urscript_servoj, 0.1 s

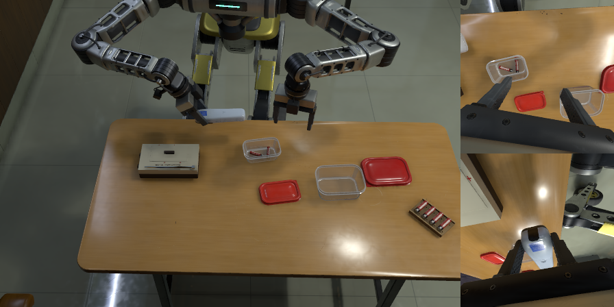R joints 71 42 -77 117 91 -71 -30, 360 -43 626, -9 46 -88, -98 -19 0, 48. L joints 81 57 -74 114 89 -100 48, 400 234 677, 0 0 -100, 15 99 0, 88. Torso joints 105. Base. Camera 1419 218 1755, -63 -11 -77, -15 99 -1
servoj([1.2313, 0.7312, -1.3464, 2.0345, 1.5844, -1.2446, -0.5245]) # right
rq_move(143) # right
servoj([1.4165, 0.9897, -1.2870, 1.9962, 1.5584, -1.7504, 0.8383]) # left
rq_move(50) # left
set_torso([0.105])
set_base([0.000, 0.000, 0.0000])

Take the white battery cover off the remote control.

servoj([1.2312, 0.7322, -1.3453, 2.0364, 1.5848, -1.2437, -0.5242]) # right
rq_move(166) # right
servoj([1.4167, 0.9898, -1.2870, 1.9975, 1.5582, -1.7511, 0.8400]) # left
set_base([0.007, 0.001, -0.0121])
